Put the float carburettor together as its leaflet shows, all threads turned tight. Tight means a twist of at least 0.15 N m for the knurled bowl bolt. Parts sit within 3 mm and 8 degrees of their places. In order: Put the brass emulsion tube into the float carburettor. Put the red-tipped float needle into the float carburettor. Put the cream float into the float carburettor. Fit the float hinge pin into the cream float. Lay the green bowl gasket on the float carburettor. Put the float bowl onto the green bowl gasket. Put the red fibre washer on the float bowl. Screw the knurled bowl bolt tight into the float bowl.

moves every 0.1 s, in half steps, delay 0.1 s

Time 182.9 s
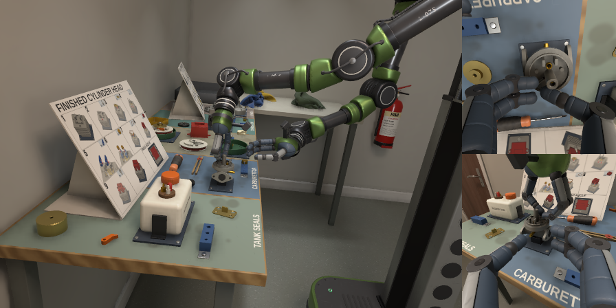C521 R526582483410515459458496590033t500474645i512525647m488524647e642535547 L499586474499600498478498403002t500510629i512491631m488491631e581505464

L504506500
L503506499
L503504499
L503504499
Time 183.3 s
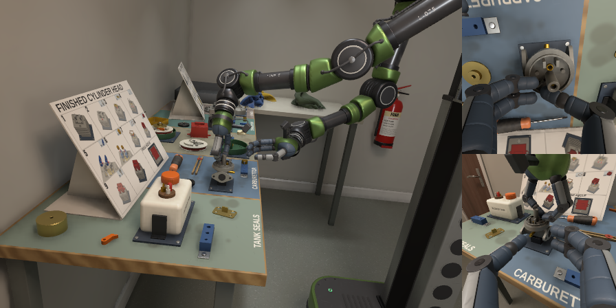C521 R526582483410515459458496590033t500474645i512525647m488524647e642535547 L499588474499600498478497403002t500510629i512491630m488491631e581505465

L503506499t500501501
hold
Li500499501
Li500498501
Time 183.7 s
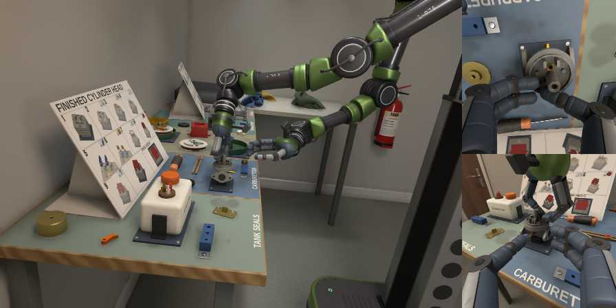C521 R527582483410515459458496590033t500474645i512525647m488524647e642535547 L499588474499600498478497403001t500510629i512492630m488491631e580504465

Li500498502
hold
Lt500502502
Li500497503
L503506497t500503502
L503508499t500498501i500502502m500504500
Lt500496501i500503501m500505500
Li500504501
Lt500499499i500500501m500501499
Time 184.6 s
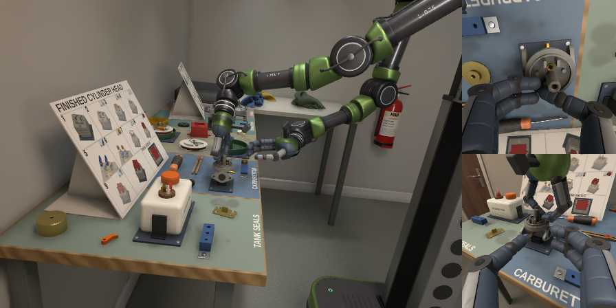C521 R527582483410515459458496590033t500474645i512525647m488524647e642535547 L498588474499600498478497403000t500507629i512494629m488494631e580503465

L503506499t500498499i500500501m500502499
hold
Li500500501
hold
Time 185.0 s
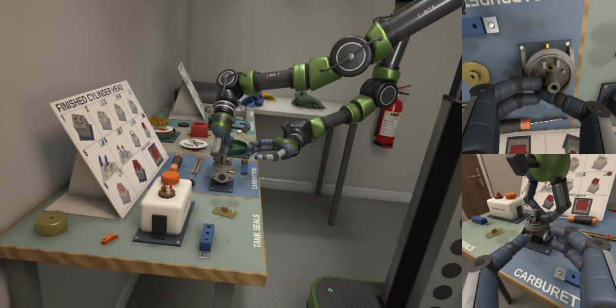C521 R526582483410515459458496590033t500474645i512525647m488524647e642535547 L498588474499600498478497403000t500506629i512496629m488496630e579503465

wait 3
L500504500
L500502500
hold
L500498500
hold
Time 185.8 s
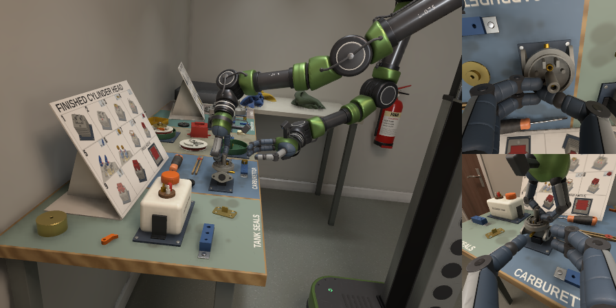C521 R527582483410515459458496590033t500474645i512525647m488524647e642535547 L498588474499600498478497403000t500506629i512496629m488496630e579503465

L502494501
L501492503
L501488503
L501484503
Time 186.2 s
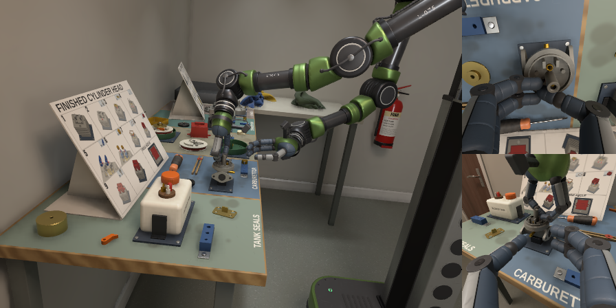C521 R526582483410515459458496590033t500474645i512525647m488524647e642535547 L498588474499600498478497403000t500506629i512495629m488496630e580504465

L501484503t500498499
L501484503
L502490501
L503492499
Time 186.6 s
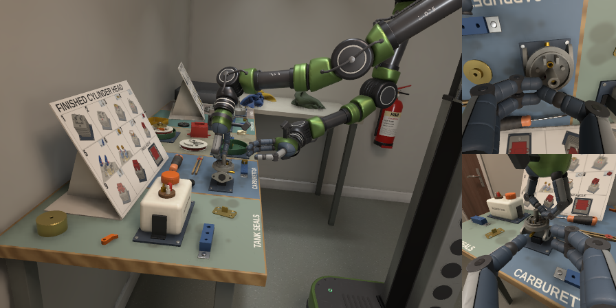C521 R526582483410515459458496590033t500474645i512525647m488524647e642535547 L498586474499600498478498403000t500506629i512495630m488496630e581505465

L503494499
hold
hold
hold
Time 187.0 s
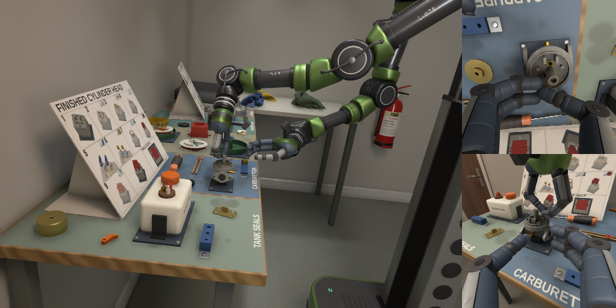C521 R526582483410515459458496590033t500474645i512525647m488524647e642535547 L498585474499600498478498403000t500506629i512495630m488496630e581505465

R500486504504498501500t500501500 L504490500
R501472509512496502500i500499500m500499500 L504480500t500500499i500499500m500500499
R499456515531490503500t500504499i500496499m500496499 L503464499t500504500i500496501m500496500
R499450521550482504500t500502500i500498500m500498500 L503452499m500495501
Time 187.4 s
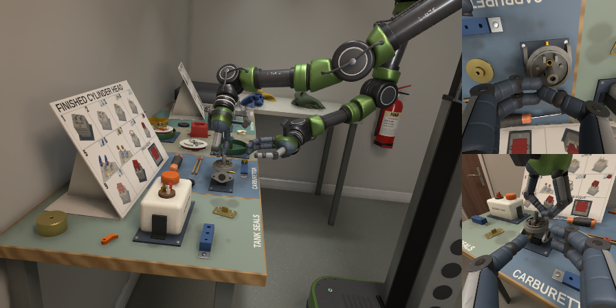C521 R526580483411516458456493590032t500475645i512524647m488524647e643535547 L498584474499600498478498403000t500506629i512495630m488496630e582506464

R495456526572474508500t500503499i500497499m500497499 L499448497500504500500t500509501i500492501m500491501
R493468529586466509500t500500501i500499500m500499500 L496452494500508500500t500504500i500496500m500495500
R492482533596460513500t500502500i500498500m500498500 L489466489497516501500t500508500i500492500m500492500
R489488534598454513500t500501500i500499500m500499500 L482478487497520501500t500503500i500496500m500496500
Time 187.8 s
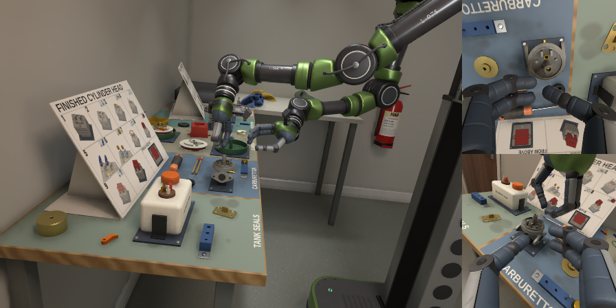C521 R526574486416528453445461574027t500478645i512521646m488521646e645535548 L498577474499600498475498403007t500513629i512488631m488488631e583508464

R490492533598450513500t500503499i500497499m500497499 L478488483497524501500t500507500i500493500m500493500
R491492531595444514500t500499500i500499500m500500501 L477492483499524502500t500504500i500496500m500496500
R493492529591438515500t500503500i500498500m500498500 L477494483499526502500t500506500i500494500m500494500
R493492529586432515500t500501501i500499501m500499501 L478494483497526501500i500496500
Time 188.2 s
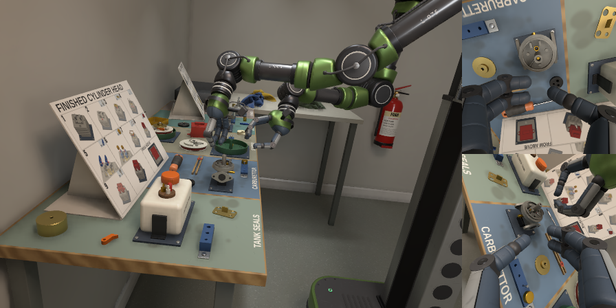C521 R524574491427547450435429528024t500479645i512519646m488520647e639534547 L494575472498600497464496407021t500520629i512482631m488482631e583508463

R493494529581426518500t500504499i500497499m500496499 L478494483497526501500t500506500i500494500m500494500
R494494528577422518500t500501500i500499500m500499500 L478494483497526501500t500504500i500496500m500496500
R492496527572418519500 L477494483499526502500t500505500i500494500m500494500
R492498527568414519500t500498501i500501501 L477494483499526504500i500496500m500496500
